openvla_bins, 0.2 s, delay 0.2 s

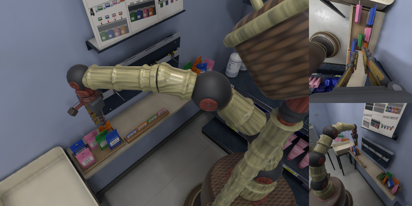R -235 77 899, 3 58 81, -80 -47 37, 15. Base. Camera 935, -3 -64 -77

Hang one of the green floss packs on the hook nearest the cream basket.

125 141 138 125 134 137 30 128 128 128
